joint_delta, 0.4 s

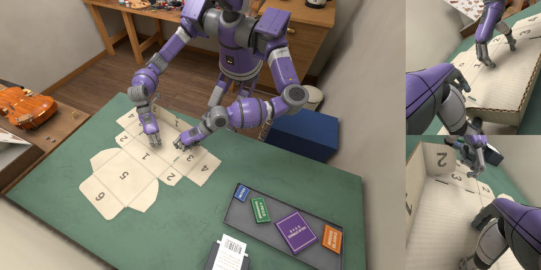R joints 79 24 -44 75 62 -69 -26, 610 -74 17, 1 -1 -100, 55 83 -1, 63, tips 15 8 124, 20 86 125, 4 85 125, -12 86 122. L joints 96 46 -81 97 60 -39 18, 589 95 43, 13 -11 -99, -76 63 -17, 34, tips 15 -13 109, 15 -80 110, 6 -44 74, -10 -41 66. Torso joints 400. Base. Camera 933 406 747, -50 -33 -80, -55 83 0

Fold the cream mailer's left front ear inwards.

R501493488478497487495496t500500500i501499501m500493501r500499500 L521432490404735512195499t500500500i500500500m500500501r500500500 B500500500
